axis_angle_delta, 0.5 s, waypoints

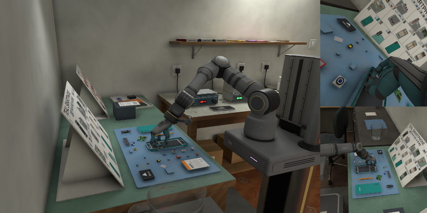R 519 -48 16, 0 0 -100, 100 -6 0, 1, tips 15 28 91, 16 46 92, 6 38 54. Base. Camera 804 749 452, -32 -90 -30, -94 33 1

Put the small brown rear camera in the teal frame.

position: -0.1 0.0 -0.7; rotation: -0.42 0.08 0.91 0.1; gripper: 0.0; thumb: 0.0 0.5 -0.2; index: 0.1 -0.5 -0.2; middle: 0.0 0.0 0.0
base: 0.0 0.0 0.0
